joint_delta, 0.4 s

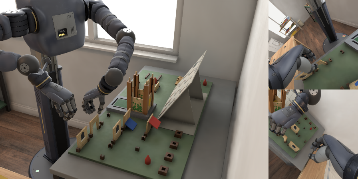R joints 89 80 -99 119 77 -45 13, 481 -301 214, 0 0 -100, 86 50 0, 17, tips 15 31 125, 21 63 125, 4 62 126, -13 63 121, -28 65 109. L joints 74 -10 -93 50 114 -92 -109, 441 -117 123, 0 0 -100, 97 23 0, 16, tips 15 -31 125, 21 -62 125, 4 -62 125, -13 -63 122, -28 -65 109. Torso joints 763. Base. Camera 1214 -785 784, -56 68 -48, 76 65 2

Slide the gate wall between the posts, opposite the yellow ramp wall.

R500500500500500501500501t500500500i500500500m500500500r500499500l500500500 L495486498478496493483499t500500500i500500500m500500500r500500500l500501500
